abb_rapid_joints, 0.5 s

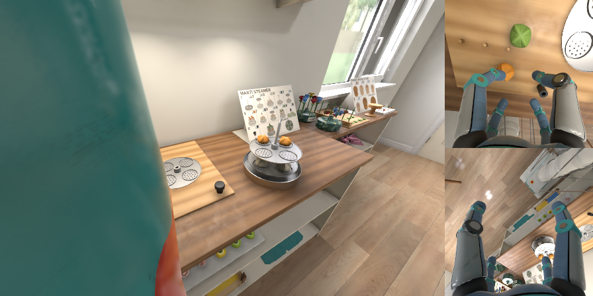R joints 92 33 -49 93 98 -115 -8, 412 -74 505, 0 0 -100, 0 100 0, 126, tips 0 -73 123, 72 0 123, 0 72 123, -72 0 123. L joints -60 20 26 134 -139 83 33, 10 472 110, 0 1 -100, 61 79 1, 61, tips 0 37 123, 37 0 123, 0 -37 123, -37 0 123. Torso joints 612. Base. Head 60 32. Camera 120 77 428, 42 74 -53, 87 -50 0
T_ROB_R: MoveAbsJ [91.8,32.6,-48.6,92.8,98.2,-114.7,-8.2], vmax, fine, tool0;
T_ROB_R: g_MoveTo 126.1;
T_ROB_R: Set_thumb [0.0,-72.6,123.2];
T_ROB_R: Set_index [72.4,0.0,123.3];
T_ROB_R: Set_middle [0.0,72.4,123.3];
T_ROB_R: Set_ring [-72.4,0.0,123.3];
T_ROB_L: MoveAbsJ [-60.1,20.4,25.9,134.2,-139.3,83.1,33.2], vmax, fine, tool0;
T_ROB_L: g_MoveTo 60.5;
T_ROB_L: Set_thumb [0.0,36.9,123.1];
T_ROB_L: Set_index [36.8,0.0,123.3];
T_ROB_L: Set_middle [0.0,-37.0,123.4];
T_ROB_L: Set_ring [-37.1,0.0,123.3];
Set_torso [611.5];
Set_base [0.0,0.0,0.0];
Set_head [60.0,31.9];

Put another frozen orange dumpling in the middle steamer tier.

T_ROB_L: MoveAbsJ [-63.5,14.0,24.2,129.4,-141.9,76.2,32.6], vmax, fine, tool0;
T_ROB_L: Set_thumb [0.0,37.0,123.0];
T_ROB_L: Set_index [37.1,0.0,123.2];
T_ROB_L: Set_middle [0.0,-37.4,123.3];
T_ROB_L: Set_ring [-37.2,0.0,123.2];
Set_head [59.9,31.9];
